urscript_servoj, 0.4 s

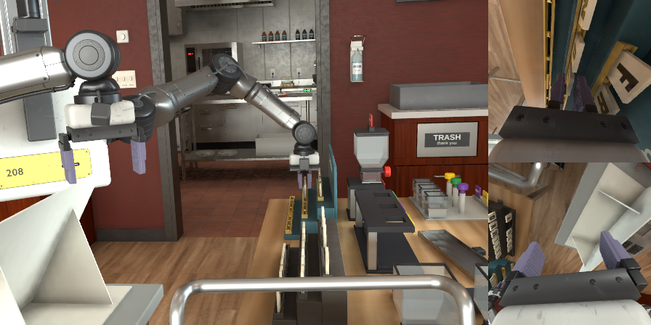R joints 103 6 -84 72 -80 101 -112, 552 45 357, 0 0 -100, 0 -100 0, 94. L joints 54 124 -109 80 127 -49 -97, -17 801 108, 0 0 -100, 57 82 0, 18. Torso joints 281. Base. Camera 1329 -110 508, -87 45 -19, 46 88 -5
servoj([1.7939, 0.0972, -1.4671, 1.2621, -1.3940, 1.7552, -1.9487]) # right
rq_move(0) # right
servoj([0.9446, 2.1644, -1.9046, 1.3904, 2.2142, -0.8590, -1.6890]) # left
rq_move(206) # left
set_torso([0.281])
set_base([0.000, 0.000, 0.0000])

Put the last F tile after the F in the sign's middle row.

servoj([0.9006, 2.2204, -1.8310, 1.4480, 2.1996, -0.8923, -1.6627]) # left
set_base([0.000, 0.000, 0.0002])
